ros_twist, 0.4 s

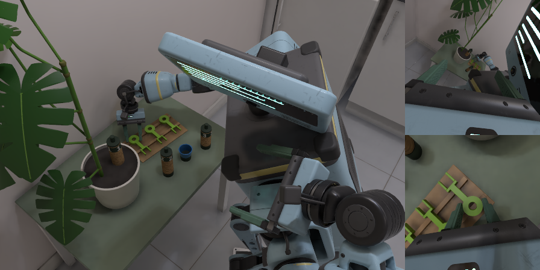R 568 -326 31, -9 42 -90, 97 24 1, 43. L 157 256 677, 71 -52 -47, -34 -84 41, 110. Base. Camera 224 615 1226, 4 -64 -77, -100 -8 2

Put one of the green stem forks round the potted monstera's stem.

right_twist: {linear: {x: -0.001, y: 0.001, z: 0.047}, angular: {x: 0.00, y: 0.00, z: 0.00}}
right_gripper: {position: 0.038}
left_twist: {linear: {x: 0.000, y: 0.000, z: 0.000}, angular: {x: 0.00, y: 0.00, z: 0.00}}
left_gripper: {position: 0.110}
cmd_vel: {linear: {x: 0.000, y: 0.000}, angular: {z: 0.000}}
